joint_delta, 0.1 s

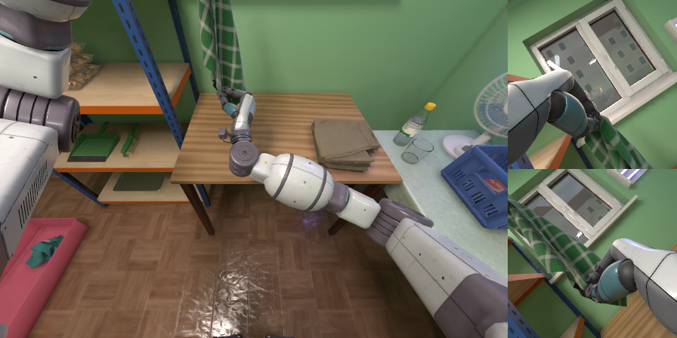R joints 70 24 -66 109 -50 -63 158, 783 101 1071, 74 67 6, 61 -71 34, 0, tips 21 50 154, 30 63 155, 5 60 154. L joints 105 27 -28 107 31 -81 30, 828 119 1472, 70 -15 -69, -68 15 -72, 0, tips 22 -45 154, 30 -65 155, 9 -64 155. Torso joints 438. Base. Head 0 52. Camera 211 0 1386, 62 0 -78, 0 -100 0

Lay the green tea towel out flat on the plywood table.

Rt505539481i498473488m502490494 Lt504461482i498525488m498515492 B500500500
